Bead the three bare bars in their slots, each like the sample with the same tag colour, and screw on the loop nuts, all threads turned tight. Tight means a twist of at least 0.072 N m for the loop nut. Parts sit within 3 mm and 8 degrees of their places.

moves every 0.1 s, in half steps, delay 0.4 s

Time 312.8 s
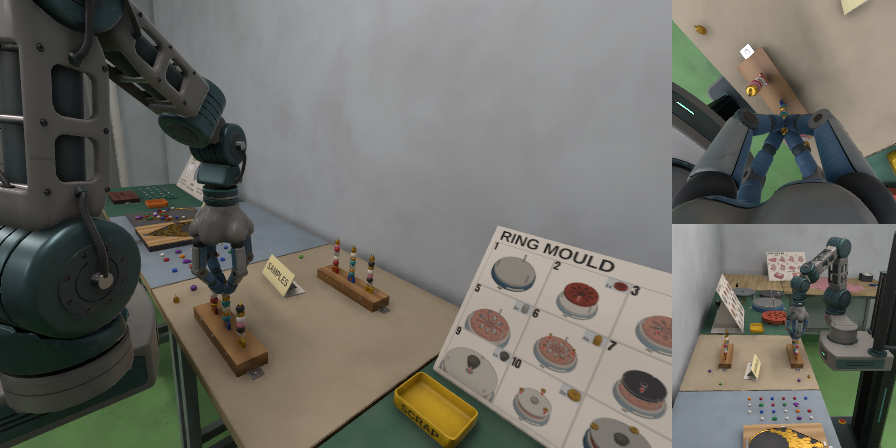C518 R457577389500600500569500427008t500487657i514500658m500513658r487500657e441472331

hold
Rt500506497i488500494m500488494r512500494
Rt500505498i490500495m500490495r510500495
Rt500503499i495500498m500495498r505500498
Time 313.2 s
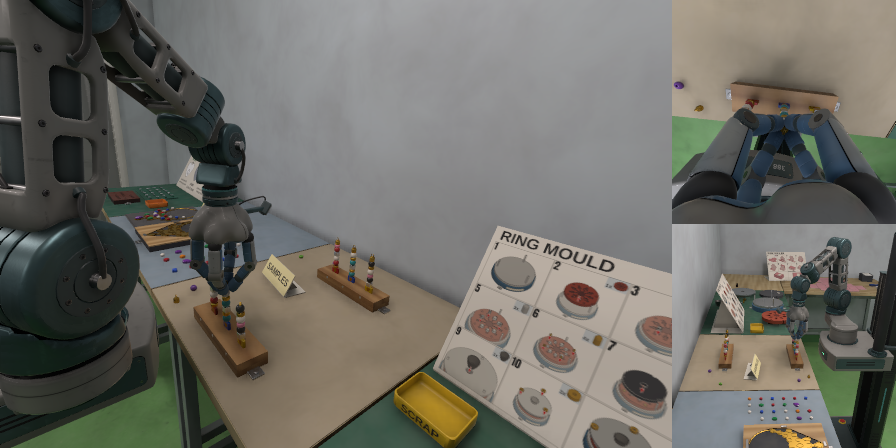C518 R457577389501600500501500400007t500487657i514500658m500513657r487500657e441473331

R500498500500498500500t500501500i499500500m500499500r501500500
R500498500500496500500t500498500i502500500m500502500r498500500
R500500500500492500500t500496499i504500499m500504499r496500499
R500502500500464500500i503500499m500503499
R500502500500422500500t500498500
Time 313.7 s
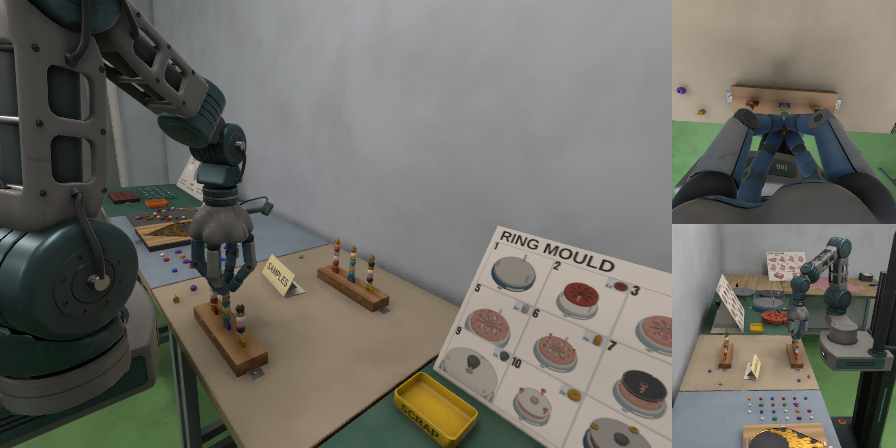C518 R457577389500600500499500400009t500486657i514500658m500514658r487500658e440473330

R500500500500392498500m500502500r498500500
R500500500500382498500i501500500
R500500500498380500500t500499500
R500500500498380500500r499500500
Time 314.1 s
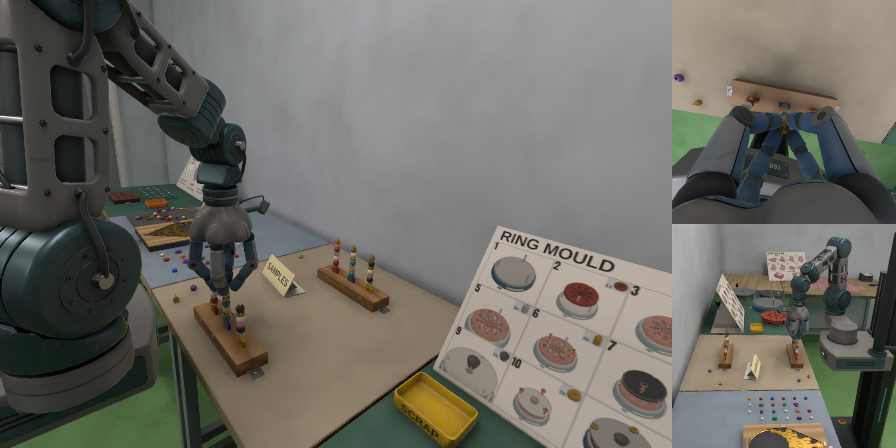C518 R457577389500600500519500402016t500482657i518500657m500517657r483500657e441472330

R500500502500380500500
R500500500500380500500
R500500500498378500500
R500500500500378498500
